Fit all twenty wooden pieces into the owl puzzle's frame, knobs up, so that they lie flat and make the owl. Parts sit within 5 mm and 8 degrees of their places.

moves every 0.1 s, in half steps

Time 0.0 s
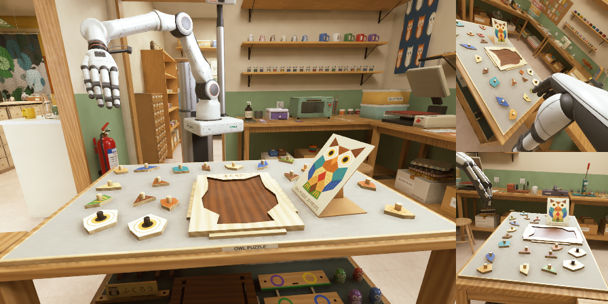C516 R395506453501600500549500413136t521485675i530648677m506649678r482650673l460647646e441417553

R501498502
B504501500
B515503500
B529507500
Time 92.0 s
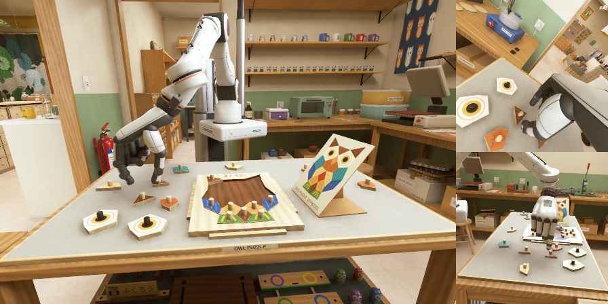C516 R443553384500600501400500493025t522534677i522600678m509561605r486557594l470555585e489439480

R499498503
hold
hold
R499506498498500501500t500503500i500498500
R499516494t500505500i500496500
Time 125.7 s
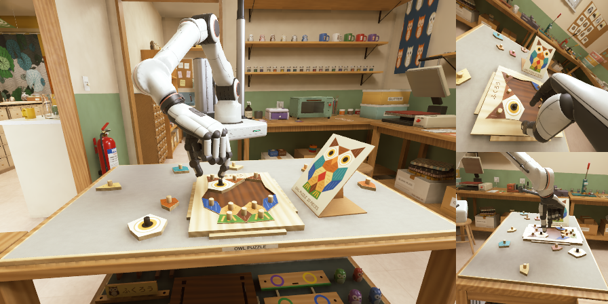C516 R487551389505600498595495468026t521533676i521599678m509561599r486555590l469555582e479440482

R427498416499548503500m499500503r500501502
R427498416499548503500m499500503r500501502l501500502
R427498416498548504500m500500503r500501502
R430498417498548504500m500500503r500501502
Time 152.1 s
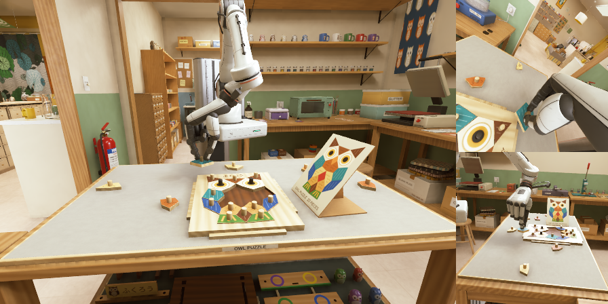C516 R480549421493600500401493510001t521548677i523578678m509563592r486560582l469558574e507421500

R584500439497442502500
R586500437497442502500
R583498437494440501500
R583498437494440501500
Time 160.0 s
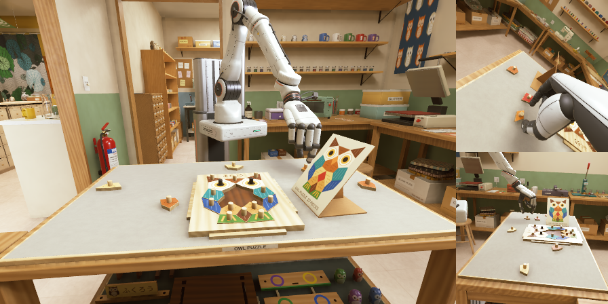C516 R569555436500600500517500401021t521537677i521597679m509562605r486557593l469555584e519413522

R509526499t500506499i500493499
R507524500t500505499i501492499
R503522501499502498500t500505500
R501516502t500503500
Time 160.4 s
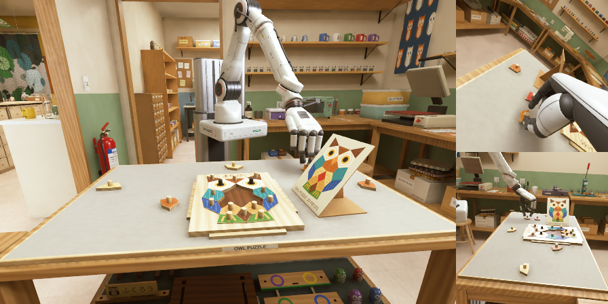C516 R571560435500600500516500401010t521543677i522588678m509562605r486557593l469555584e522415518

R499510503t500503500i500496500
R498504501t500504500i500496500
Ri501496500
Rt500504500i501496500
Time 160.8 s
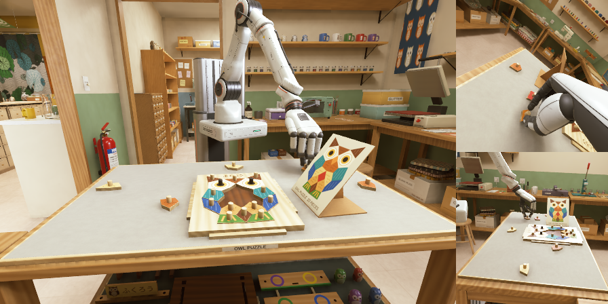C516 R571562435500600499516499401004t522547677i523584678m509562606r486557593l469555584e523416517

Rt500504500i500496500
Rt500504500i500496500
Rt500504500i500496500
Rt500502499i500497499m500500499
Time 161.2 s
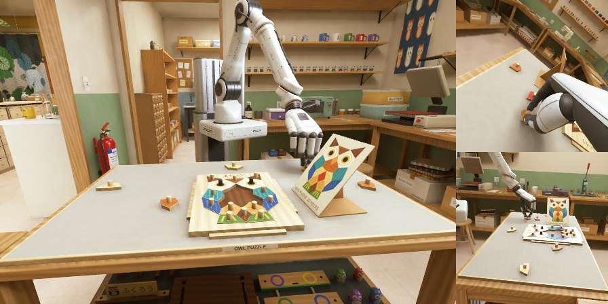C516 R571562435500600499516499401000t522550677i523581679m508562606r486557593l469555584e523416517

Rt500505498i500495498m500500495r500500496l501501497
Rl501501496
Rt500508498i501494498m500500495r500500496
R500490500500502500500m500500496r500500496l501501496
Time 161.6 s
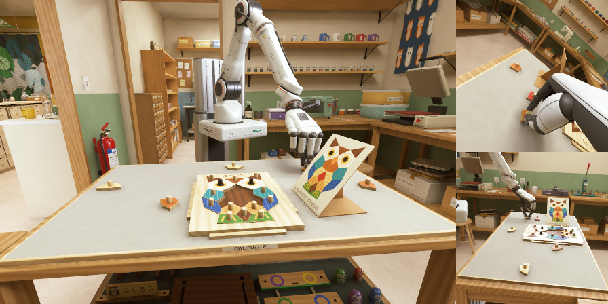C516 R571562435500600499516499401000t521550676i523580678m509562600r486557589l470556580e523416517

R497480499500508500500m500500496r500500496
R493470497500520500500m500500496r500501496l500501497
R490464495500536500500m500500496r500501496l500501497
R477460486500552500500m500500496l500501497
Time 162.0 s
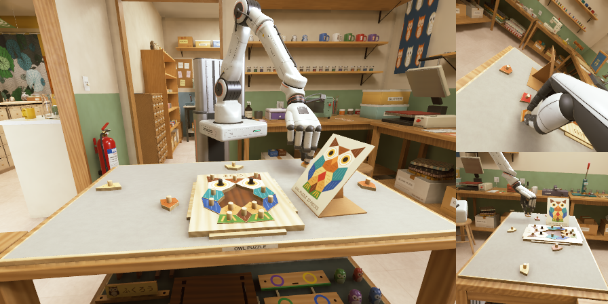C516 R570556434501600499501499400000t521550676i523580678m509563596r486558584l470557576e522414520

R462462476500564500500t502506498m500500496r499501497
R449474470501568502500
R444484466501570502500
R440492464501572502500
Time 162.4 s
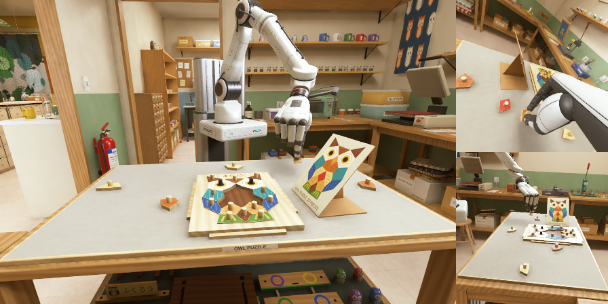C516 R560550428501600499453500412000t521550676i523580678m509563592r486559582l470558574e524415518

R439496462501572502500
R439498462499572503500
R439500462499572503500
R439502462501570502500
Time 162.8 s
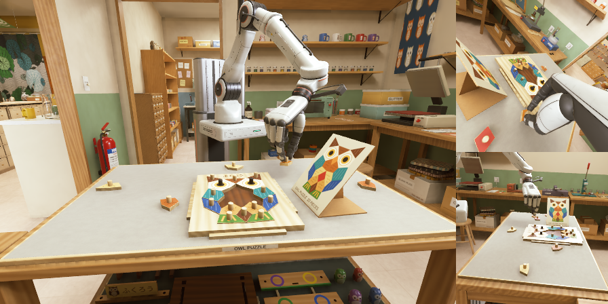C516 R546549419500600500411500454000t522550676i523580678m509563592r486559582l469558574e527421508

R437500463501570502500
R437500463501570502500
R437500463499572503500
R439502462499572503500
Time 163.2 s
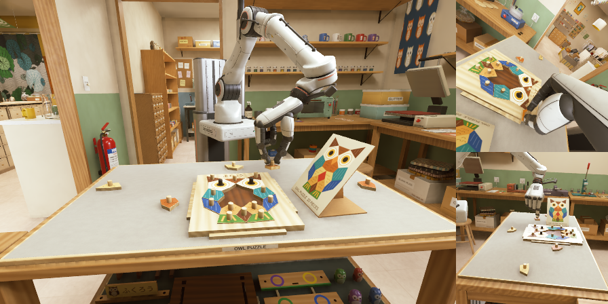C516 R534549411499600500400499506000t522550676i523580678m509563592r486559582l469558574e528431495

R439500462500572500500
R437500463500570500500
R437500463500570500500
R438502465500570500500
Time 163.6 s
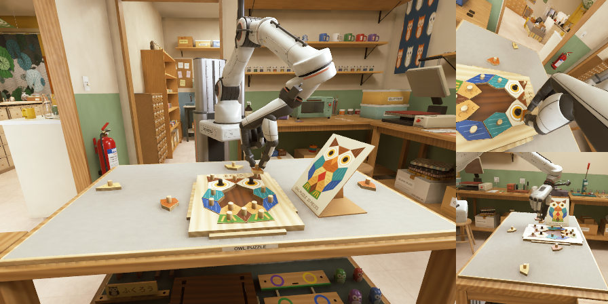C516 R521549403500600501417499556000t522550676i523580678m509563592r486559582l469558574e523444480

R438502465500568500500
R445504468500562500500
R453506473500556500500
R462512481500546500500
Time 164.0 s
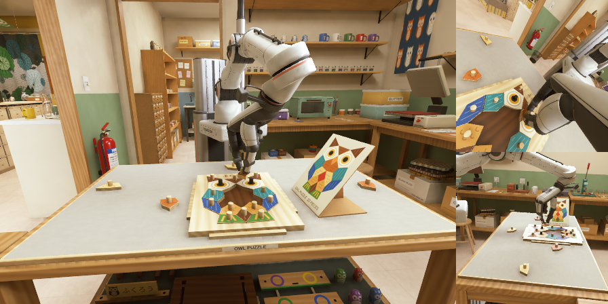C516 R511550396500600501450499587000t522550676i523580678m509563592r486559582l469558574e515460468

R471516487498536501500
R484520493498522501500
R494518499
R498512501
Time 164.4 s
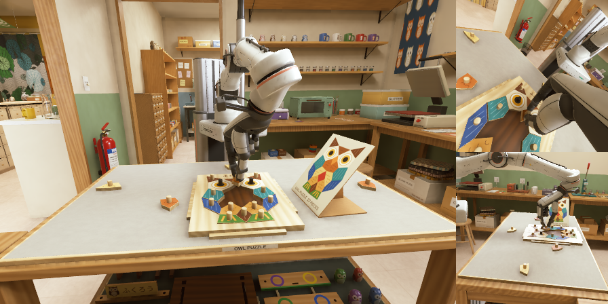C516 R508555394500600501462499593000t522550676i523580678m509563592r486559582l469558574e511469465

R501504502
hold
hold
hold
R499498503500502500500
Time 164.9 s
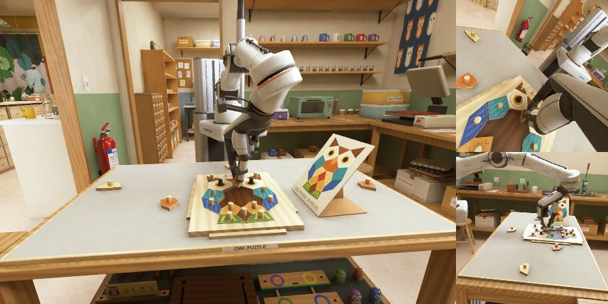C516 R508555394500600501462499593000t522550676i523580678m509563592r486559582l469558574e511469465

hold
hold
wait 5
R500498504
hold
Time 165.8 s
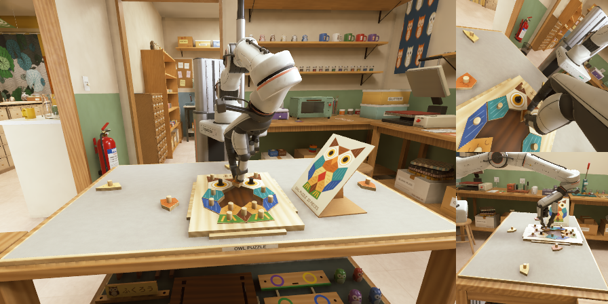C516 R508555395500600501463499593000t522550676i523580678m509563592r486559582l469558574e511469464

Rt500506499r500502499
hold
hold
hold
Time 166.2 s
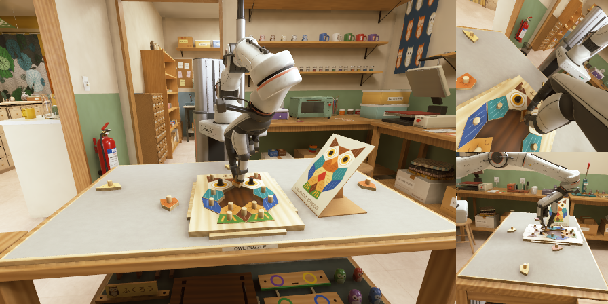C516 R508555395500600501463499593000t521550677i523580678m509563592r486560581l469558574e511469465

hold
hold
R497504502499502498500
R497508502499504498500
R497510502
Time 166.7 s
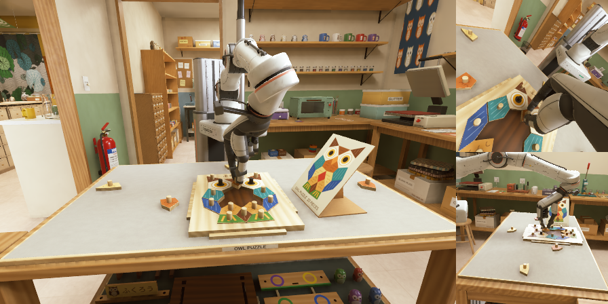C516 R508556395500600501464499593000t521550677i523580678m509563592r486560581l469558574e511469464

R498508501
R499508503
R499508503
R500506504
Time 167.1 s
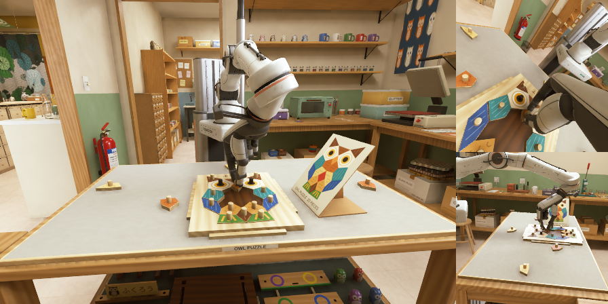C516 R507559395500600501464499593000t521550677i523580678m509563592r486560581l469558574e511470464

R500504507
R500502507
R499502506
hold
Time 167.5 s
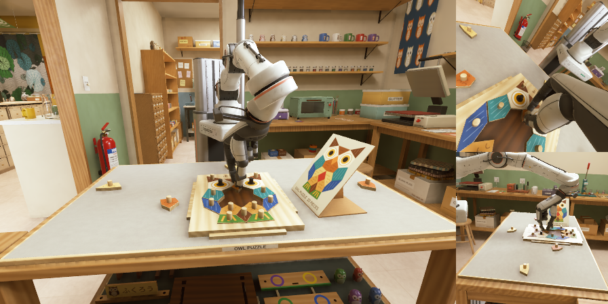C516 R507560396500600501464499593000t521550677i523580678m509563592r486560581l469558574e511469464

hold
R499498503
hold
hold
R499500503t501505499i501496499
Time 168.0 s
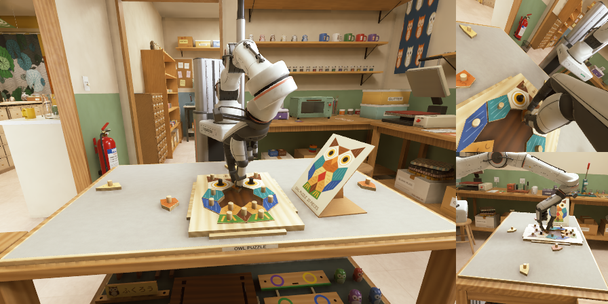C516 R507560396500600501464499593000t521550677i523580678m509563592r486560581l469558574e511469464

Rt500502500i500499500
Rt500499500i500501500
Rt500499500i500501500
Rt500498500i499502500
R499496503t500498500i499503500
R499482503t500495500i499507500m500500502r500499502l500499502
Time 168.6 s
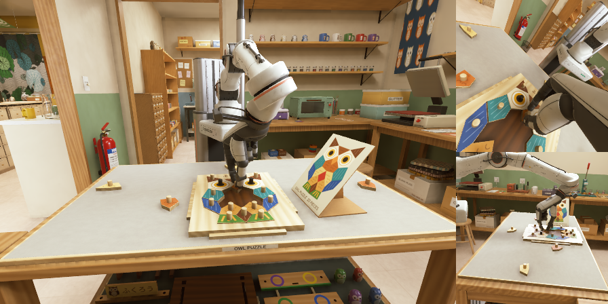C516 R507559396500600501464499593004t521547677i522582678m509563592r486560581l469558574e511469464

R497470499500494500500t501490500i499512500m500501505r500498506l500500504
R482462494500476500500t501487500i499515500m500500506r500499505l500499505
R465464489501458502500t500491500m500501506r500500505l500500504
R442474482501444502500m500500503r500501504
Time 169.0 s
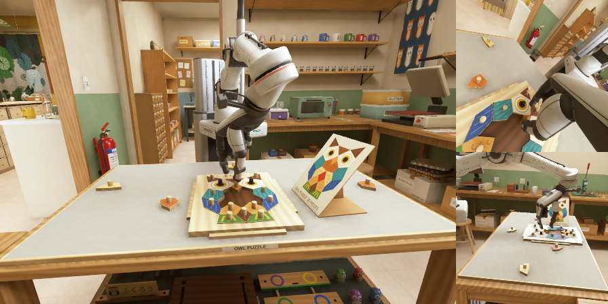C516 R502552393500600501445499583025t521534677i522598678m509563599r486559588l469557580e511463466

R426488475501434502500t500499500m500500503r500500503l500500502
R418496473499428503500m500500503r500500503l500500502
R417496472498428501500m500500503l501500502
R418496471498428501500m500500503r500499502l501500502
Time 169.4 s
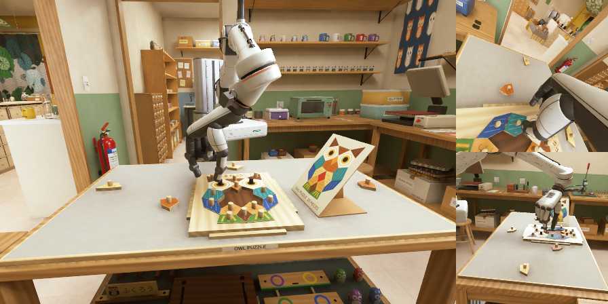C516 R487552388500600502413499549026t521534677i522599678m509563602r486559591l469557582e508452471

R418496471498428504500l501499501
R426498475497434502500m500499502r500499501l500499501
R432496478497440502500r500499501
R441496480497450502500l501499501
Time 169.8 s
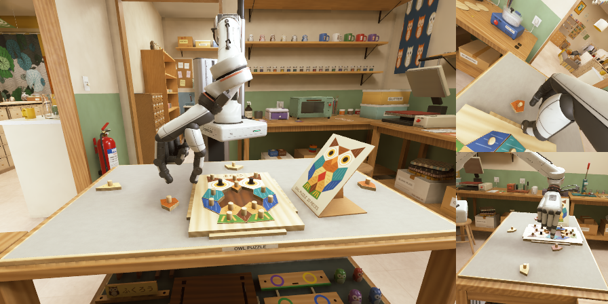C516 R469552381500600501400500497025t521534677i522599678m509562605r486558593l469556584e501442478

R453498485497460502500
R466504491497470502500
R481506495497480502500
R490506499498490501500
